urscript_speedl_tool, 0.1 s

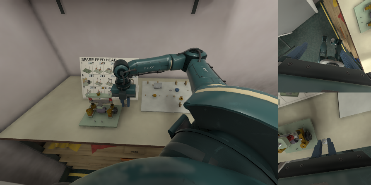R -73 376 348, 0 100 -1, 100 0 -6, 18. L -316 169 1, 0 100 0, 74 0 67, 110. Base. Head -42 40. Camera 1334, 0 64 77, 100 0 0

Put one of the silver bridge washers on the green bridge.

speedl(in_tool([-0.012, -0.259, -0.091, 0.00, 0.00, 0.00]), a=5) # right
rq_move(255) # right
speedl(in_tool([0.000, 0.000, 0.000, 0.00, 0.00, 0.00]), a=5) # left
rq_move(0) # left
set_base([0.000, 0.000, 0.00])
set_head([0.00, 0.00])
